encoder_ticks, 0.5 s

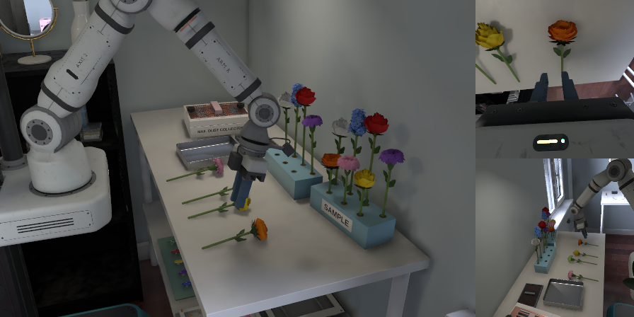R joints 25 33 106 -12 55 -20, 465 -233 104, -29 -5 -96, 6 -100 4, 23. Torso joints 466. Camera 207 -1132 660, 25 87 -43, 96 -28 -1
2336,2419,3259,1912,2679,1819,23,466

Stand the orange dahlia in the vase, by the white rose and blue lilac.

2372,2469,3244,1885,2723,1803,23,466
